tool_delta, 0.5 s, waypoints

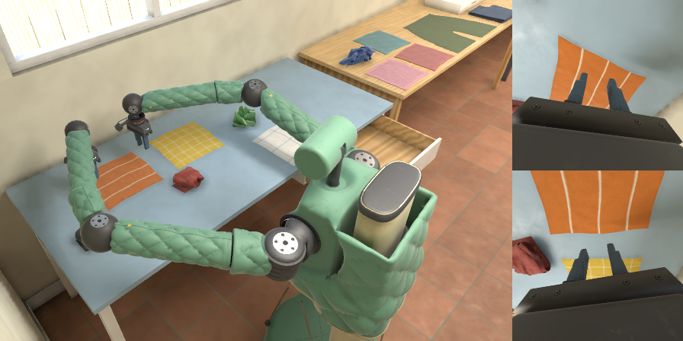R -508 1111 1447, 0 100 0, -80 1 60, 35. L -676 1111 1255, 0 100 0, -82 0 57, 37. Base. Camera 2031, -1 66 75, 100 1 0

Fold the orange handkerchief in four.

R537511516499500517500 L475524520499500522500 B500500500
